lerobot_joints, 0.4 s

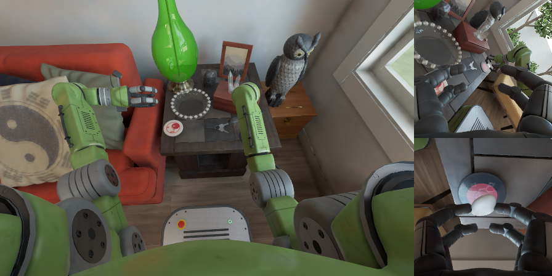R joints -5 -15 74 49 32 -138 48, 503 -242 559, 2 -33 -94, 100 6 -1, 32, tips 18 -24 130, 18 24 131, -18 18 128, -18 -17 128. L joints 26 -8 97 12 118 -129 106, 551 167 750, 25 -91 -34, -50 -42 75, 54, tips 18 35 135, 18 -35 135, -18 -35 135, -18 35 135. Torso joints 371. Camera 100 -3 1201, 51 -3 -86, -5 -100 0
{"right_j1.pos": -5.4, "right_j2.pos": -15.3, "right_j3.pos": 73.9, "right_j4.pos": 49.2, "right_j5.pos": 31.7, "right_j6.pos": -137.6, "right_j7.pos": 47.6, "right_grip.pos": 25, "right_thumb_x.pos": 18.4, "right_thumb_y.pos": -23.6, "right_thumb_z.pos": 130.4, "right_index_x.pos": 18.4, "right_index_y.pos": 23.9, "right_index_z.pos": 130.5, "right_middle_x.pos": -18.4, "right_middle_y.pos": 17.7, "right_middle_z.pos": 128.0, "right_ring_x.pos": -18.4, "right_ring_y.pos": -17.1, "right_ring_z.pos": 128.1, "left_j1.pos": 25.9, "left_j2.pos": -8.5, "left_j3.pos": 96.5, "left_j4.pos": 11.8, "left_j5.pos": 118.2, "left_j6.pos": -129.3, "left_j7.pos": 105.6, "left_grip.pos": 43, "left_thumb_x.pos": 18.4, "left_thumb_y.pos": 35.0, "left_thumb_z.pos": 135.2, "left_index_x.pos": 18.4, "left_index_y.pos": -34.8, "left_index_z.pos": 134.5, "left_middle_x.pos": -18.4, "left_middle_y.pos": -35.4, "left_middle_z.pos": 134.9, "left_ring_x.pos": -18.4, "left_ring_y.pos": 34.8, "left_ring_z.pos": 135.0, "t1.pos": 370.6}

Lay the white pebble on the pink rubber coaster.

{"right_j1.pos": -6.7, "right_j2.pos": -15.6, "right_j3.pos": 70.7, "right_j4.pos": 52.0, "right_j5.pos": 23.8, "right_j6.pos": -134.8, "right_j7.pos": 43.8, "right_grip.pos": 13, "right_thumb_x.pos": 18.4, "right_thumb_y.pos": -19.2, "right_thumb_z.pos": 128.5, "right_index_x.pos": 18.4, "right_index_y.pos": 17.3, "right_index_z.pos": 127.9, "right_middle_x.pos": -18.4, "right_middle_y.pos": 17.9, "right_middle_z.pos": 127.9, "right_ring_x.pos": -18.4, "right_ring_y.pos": -17.5, "right_ring_z.pos": 128.0, "left_j1.pos": 25.9, "left_j2.pos": -8.4, "left_j3.pos": 96.5, "left_j4.pos": 11.8, "left_j5.pos": 118.2, "left_j6.pos": -129.3, "left_j7.pos": 105.6, "left_grip.pos": 43, "left_thumb_x.pos": 18.4, "left_thumb_y.pos": 35.0, "left_thumb_z.pos": 135.0, "left_index_x.pos": 18.4, "left_index_y.pos": -34.7, "left_index_z.pos": 134.8, "left_middle_x.pos": -18.4, "left_middle_y.pos": -36.1, "left_middle_z.pos": 135.1, "left_ring_x.pos": -18.4, "left_ring_y.pos": 35.9, "left_ring_z.pos": 134.9, "t1.pos": 370.6}
